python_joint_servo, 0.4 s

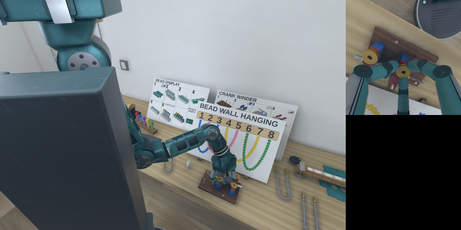R joints 77 8 94 -31 -76 -129, 116 -394 81, 0 0 -100, 60 80 0, 20, tips 0 -18 152, 15 9 152, -17 10 153. Torso joints 840. Base. Camera -343 -175 738, 83 -4 -56, -7 -100 -3
arm.servo_j([1.341, 0.140, 1.641, -0.536, -1.324, -2.254])
arm.gripper.move(0.020)
arm.move_thumb(0.000, -0.018, 0.152)
arm.move_index(0.015, 0.009, 0.152)
arm.move_middle(-0.017, 0.010, 0.153)
torso.move(0.840)
base.move(0.000, 0.000, 0.000)

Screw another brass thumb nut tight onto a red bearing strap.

arm.servo_j([1.304, 0.331, 1.366, -0.700, -1.833, -1.447])
arm.gripper.move(0.005)
arm.move_thumb(0.000, -0.009, 0.148)
arm.move_index(0.006, 0.004, 0.147)
arm.move_middle(-0.005, 0.003, 0.147)
